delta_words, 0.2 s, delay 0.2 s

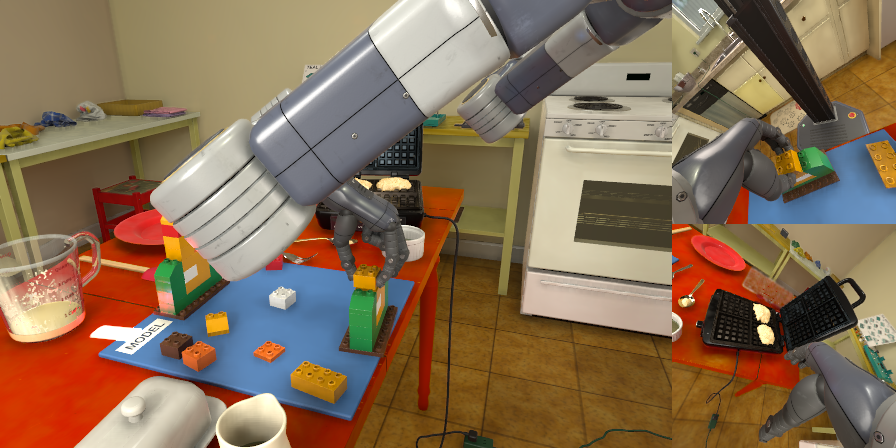R 357 174 1101, 0 100 0, -78 -1 63, 96, tips 15 -12 123, 21 106 124, 4 106 125, -13 107 122, -28 104 102. L 39 303 600, 0 100 0, -98 0 19, 25, tips 13 -25 124, 26 -63 125, 8 -66 124, -10 -43 56, -22 -42 51. Base. Camera 414, -1 35 94, 100 2 0

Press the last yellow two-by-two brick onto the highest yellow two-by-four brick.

R left 1 down 1 away 1 tipaway 0t500500500 L left 1 down 14 tipaway 0 close 15t507456480i494522491m497519492r500501500l500500500
